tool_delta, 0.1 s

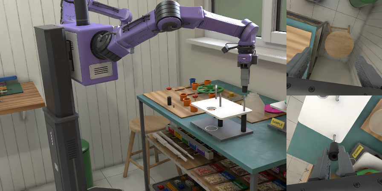R 395 399 1380, 0 100 0, 43 0 90, 21. L -120 368 2131, 0 100 0, -51 0 86, 94. Base. Camera 634, -2 30 95, 100 7 0

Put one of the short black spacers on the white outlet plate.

R493497502500499500479 L500501500 B500500500
